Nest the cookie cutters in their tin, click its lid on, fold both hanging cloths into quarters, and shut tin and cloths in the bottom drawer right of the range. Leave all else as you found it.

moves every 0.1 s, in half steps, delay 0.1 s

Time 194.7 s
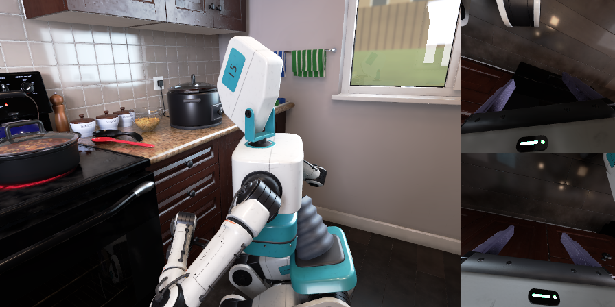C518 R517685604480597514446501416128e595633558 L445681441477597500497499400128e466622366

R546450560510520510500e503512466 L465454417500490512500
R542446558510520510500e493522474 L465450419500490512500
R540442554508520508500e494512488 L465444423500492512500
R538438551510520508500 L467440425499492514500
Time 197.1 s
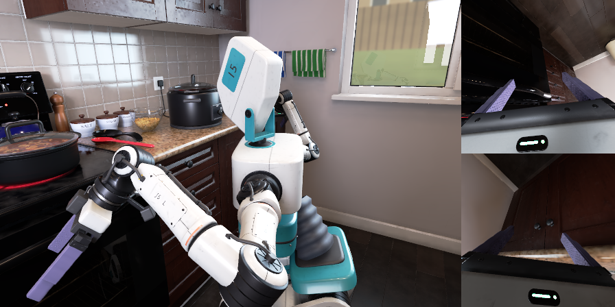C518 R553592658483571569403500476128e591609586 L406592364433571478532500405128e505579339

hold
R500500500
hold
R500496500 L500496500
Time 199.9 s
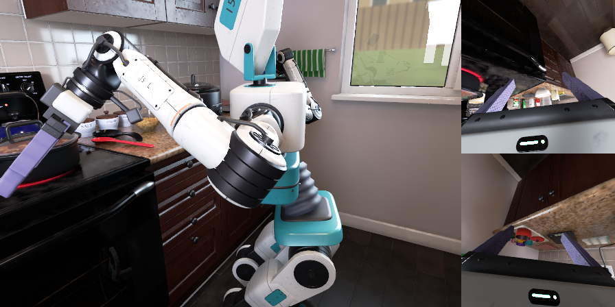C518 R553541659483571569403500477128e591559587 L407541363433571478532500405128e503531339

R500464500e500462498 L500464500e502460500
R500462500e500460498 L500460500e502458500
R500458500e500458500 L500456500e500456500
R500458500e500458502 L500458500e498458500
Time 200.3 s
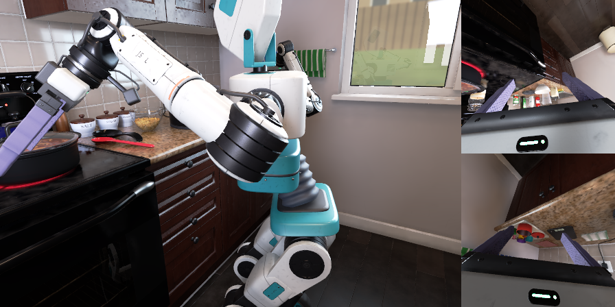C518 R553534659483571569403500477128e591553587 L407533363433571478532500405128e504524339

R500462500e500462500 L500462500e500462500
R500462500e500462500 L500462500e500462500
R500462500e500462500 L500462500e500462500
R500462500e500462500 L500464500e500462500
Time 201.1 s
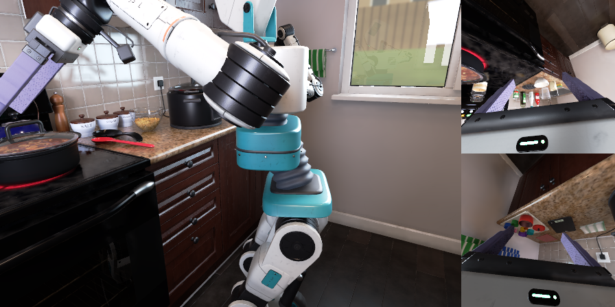C518 R553515659483571569403500477128e591533587 L407515363433571478532500405128e503505339

R500462500e500462500 L500462500e502458500
R500464500e500464500 L500464500e502460500
R500468500e502466498 L500468500e504462500
R500474500e502472494 L500476500e506464498
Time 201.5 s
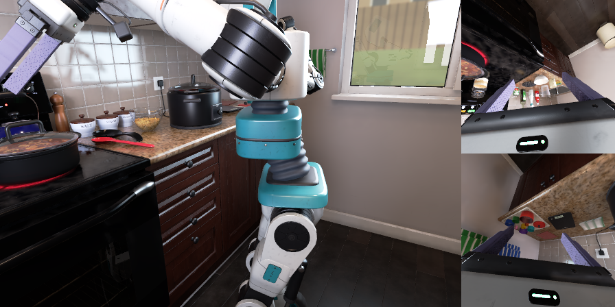C518 R553507659483571569403500477128e591525586 L406507363433571478532500405128e504496339

R500482500e502480494 L500482500e508470498
R500490500e502488498 L500488500e502482498
Le500496500
hold
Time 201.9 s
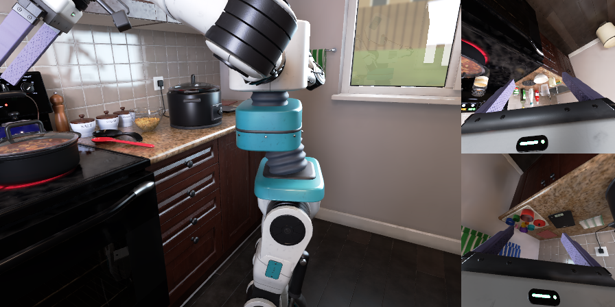C518 R553504659483571569403500477128e592522585 L407504363433571478532500405128e505492339

hold
R489508486496496498500 L500500506500502500500
R475518469492490496500 L499500516500504498500
R462526453488486494500 L499500524500506496500
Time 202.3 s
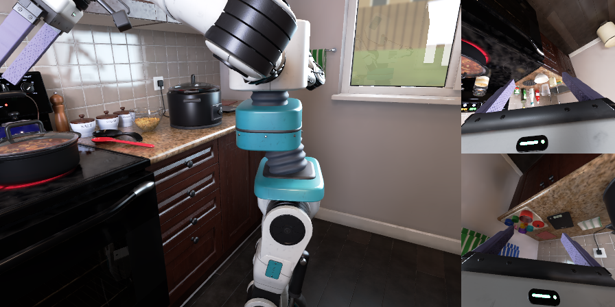C518 R550506655482573566404501473128e591522585 L407504365433571479530500405128e504492339

R452534440482484491500e502494502 L499500530498508496500
R445540430480480489500e510484496 L501502534498510496500
R441542426480478489500e510480496 L501502536500512496500
R441542424478478491500e510478498 L501500538500512496500
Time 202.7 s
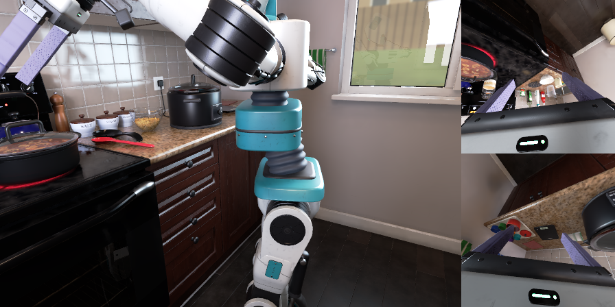C518 R540514643480581555408504461128e592521585 L407505371434573482524498403128e499494340

R441544422478478491500e506476502 L501502538500510496500
R439544424478478489500e500478510 L499502538500510496500
R439544424478478489500 L499502538500512496500
R439542422480476491500 L501502538500512494500
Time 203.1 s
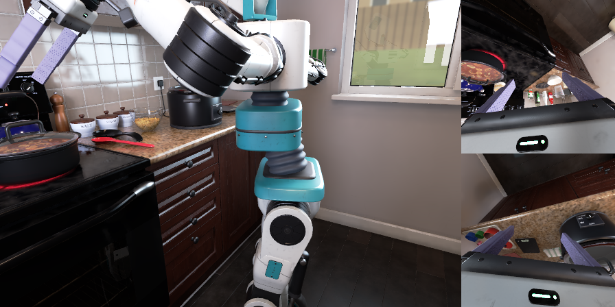C518 R525525623480591536417503445128e592515587 L407505381435575489515498401128e491497342

R441538422482476491500 L501502538498510494500
R443532422484474489500 L501500538498510496500
R443530422486474489500e459490538 L501502538500512496500
R441528420486474491500e448496542 L501502538500512496500
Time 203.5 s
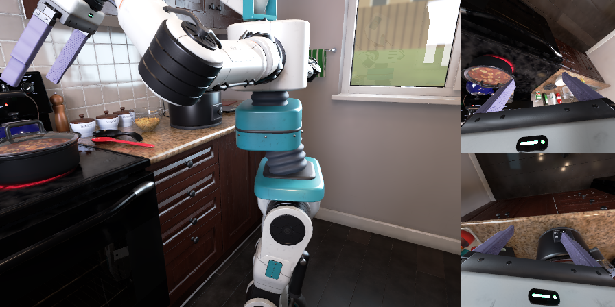C518 R512533606482596522429503429128e585513594 L407506389437577493506497400128e482500345

R441524420488472494500e438498542 L501502538500510496500
R441522420492470494500e432494541 L499502538500510496500
R441520418494470494500e426482541 L501502536500510494500e474496511
R441518418494468494500e422472539 L501502536500512494500e477494513
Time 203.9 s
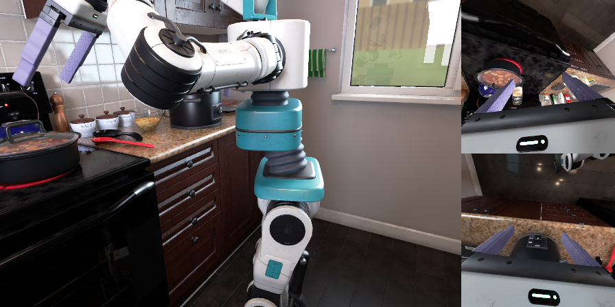C518 R499538587484598513446502416128e570510604 L407506398440580498498496400128e475501349

R441516418496468496500e421460535 L501502538500512496500e481494515
R443516418496468496500e417446527 L501502538500510496500e482488509
R443516418496468496500 L501500536500510496500e485486513
R441514418494468496500 L501502536500512496500e483490513
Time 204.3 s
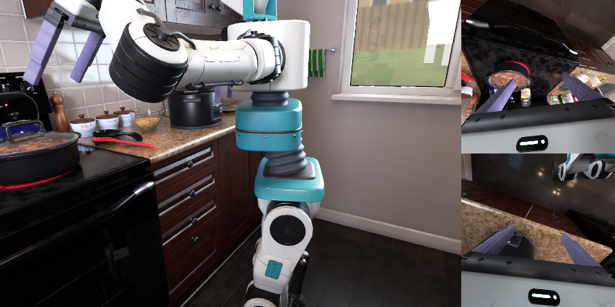C518 R487542569487599507469503405128e551498611 L407506406442582503490496401128e471498351

R443514418494468496500e410422503 L501504538500512496500e483492515
R445512422494470500500 L501502538500512496500e483488513
R447508424494470504500 L501502538500512496500e486486511
R453506424494470506500e435442482 L503502536500510496500e479488513
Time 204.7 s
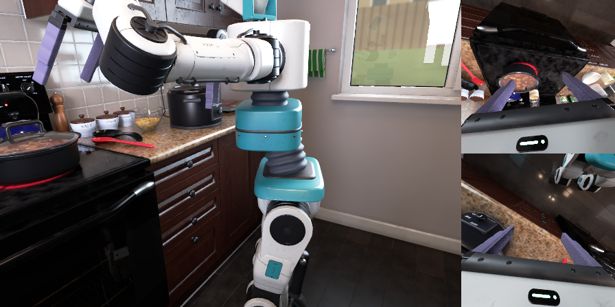C518 R476545554488599502489501401128e535485610 L407507414445583507482496402128e468497354

R455500426494470510500e445448478 L503502536500510496500e481488515
R459496430491470514500 L501502536500512494500e485484513
R463494433491470516500 L501500538500512496500
R465492433489472518500 L503500538500512496500
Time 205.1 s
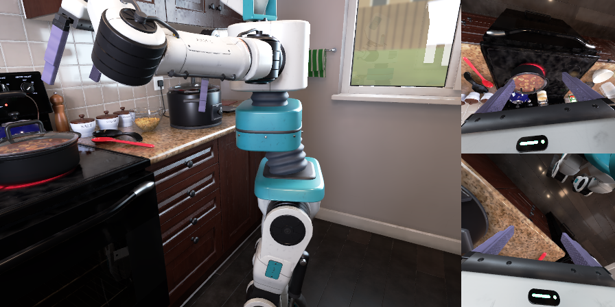C518 R467545536481598494514496401128e519473604 L408507423449586512472497404128e463493358

R467490433489472520500e481474485 L503502538500510496500
R468488435489472522500e485476485 L501502536500510496500e483488517
R470486437489472522500e480488487 L501502536500512496500e489482516
R472486437491470520500e476494489 L503500538500512496500e485486517
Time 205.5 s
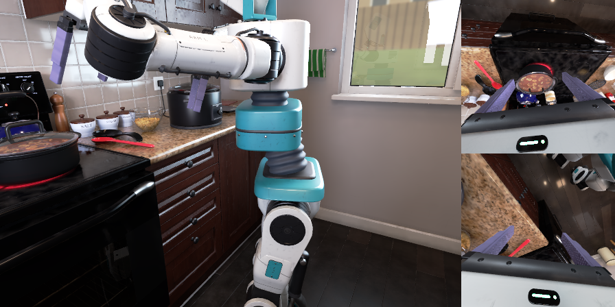C518 R461543524471594483533493406128e515468602 L408508430453587515465497406128e460492361

R472488435491470520500e477486483 L501500538500510496500e481492521
R470488435489472520500e481480481 L501502536500510496500
R472486435489472520500e479486483 L503502536500512496500
R474486435489472520500e473498485 L503502536500512496500
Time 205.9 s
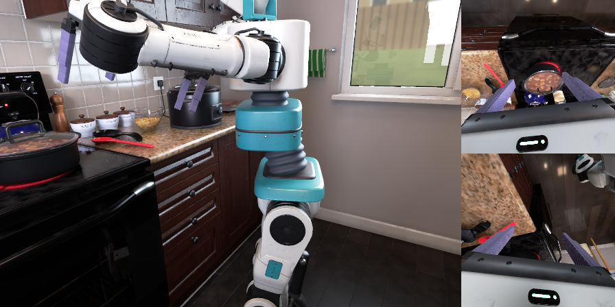C518 R454540507462587468557494418128e508464596 L409508440458589519456498410128e455489367

R474488437491474520500e468504487 L501502536500510496500
R476490443491476518500 L501502534498510496500
R480490451491478516500 L501502528498508496500
R487492463494484512500 L501500520500506498500
